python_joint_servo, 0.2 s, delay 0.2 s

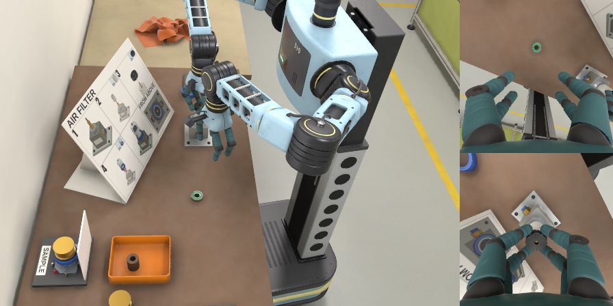R joints 99 39 -107 125 -91 77 137, 354 -95 124, 0 0 -100, -62 79 0, 11, tips 19 -13 131, 19 14 130, -19 13 130, -19 -13 130. L joints 114 52 -107 127 -77 83 -2, 370 155 205, 0 0 -100, 27 -96 0, 65, tips 19 41 131, 19 -40 131, -19 -40 131, -19 40 131. Torso joints 749. Base. Camera 629 1024 1109, -23 -66 -72, -96 25 8
right.servo_j([1.734, 0.678, -1.874, 2.189, -1.590, 1.336, 2.398])
right.gripper.move(0.011)
right.move_thumb(0.019, -0.013, 0.131)
right.move_index(0.019, 0.014, 0.130)
right.move_middle(-0.019, 0.013, 0.130)
right.move_ring(-0.019, -0.013, 0.130)
left.servo_j([1.985, 0.904, -1.866, 2.214, -1.347, 1.448, -0.034])
left.gripper.move(0.065)
left.move_thumb(0.019, 0.041, 0.131)
left.move_index(0.019, -0.040, 0.131)
left.move_middle(-0.019, -0.040, 0.131)
left.move_ring(-0.019, 0.040, 0.131)
torso.move(0.749)
base.move(0.000, 0.000, 0.000)

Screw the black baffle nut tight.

right.servo_j([1.723, 0.679, -1.866, 2.185, -1.592, 1.344, 2.875])
right.gripper.move(0.016)
right.move_thumb(0.019, -0.017, 0.131)
right.move_index(0.019, 0.018, 0.131)
right.move_middle(-0.019, 0.017, 0.131)
right.move_ring(-0.019, -0.017, 0.130)
left.move_index(0.019, -0.041, 0.131)
left.move_middle(-0.019, -0.041, 0.131)
left.move_ring(-0.019, 0.041, 0.131)
